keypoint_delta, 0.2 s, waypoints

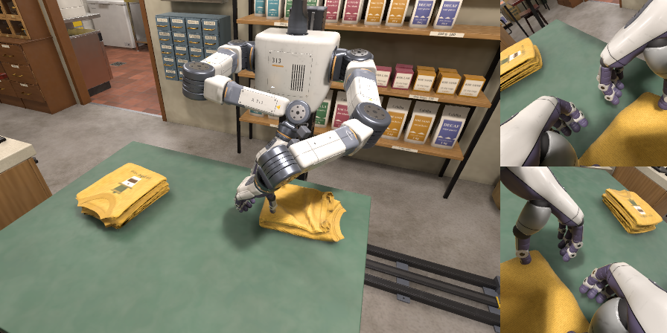R 69 538 674, 17 97 -19, -98 14 -17, 55, tips 15 12 124, 21 82 125, 4 82 125, -13 82 121, -27 84 109. L 29 539 577, 24 96 12, 81 -13 -57, 55, tips 15 -12 124, 21 -82 125, 4 -82 125, -12 -82 121, -28 -84 109. Base. Camera 592, 0 58 82, 100 0 0

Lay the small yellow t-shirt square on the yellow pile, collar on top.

R500501500496500499504499501t500500500i500500500m500500500r500500500l500500500 L500501500503499497496500502t500500500i500499500m500500500r500500500l501500500
